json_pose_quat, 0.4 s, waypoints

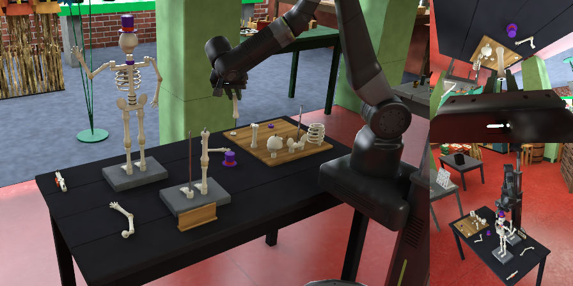R 455 260 322, 32 -53 -79, 79 61 -9, 19. Base. Camera -631 1096 814, 74 -52 -44, -56 -83 3
{"arm": {"position": [0.455, 0.260, 0.322], "rotation": [0.269, 0.402, 0.857, -0.180], "gripper": 0.019}, "base": [0.000, 0.000, 0.000]}

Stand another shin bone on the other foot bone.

{"arm": {"position": [0.419, 0.405, 0.354], "rotation": [0.278, 0.443, 0.838, -0.153], "gripper": 0.000}}
